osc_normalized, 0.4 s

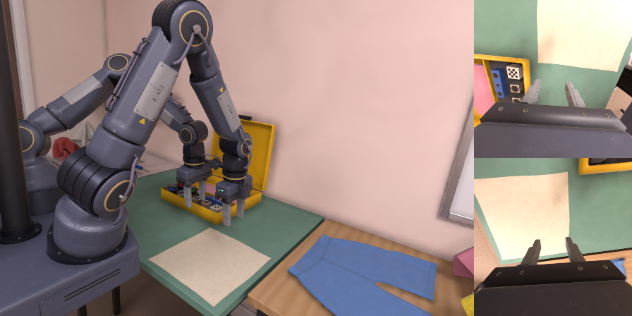R 402 -292 119, 8 0 -100, 100 -1 8, 50. L 405 -133 119, 9 0 -100, -100 1 -9, 50. Base. Camera -195 -719 502, 78 56 -27, 60 -79 8

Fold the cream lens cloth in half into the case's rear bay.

[-0.324, -0.299, -0.182, 0.003, 0.114, 0.001, 0.09, -0.323, -0.293, -0.185, 0.001, 0.112, 0.003, 0.09, 0.000, 0.000, 0.000]
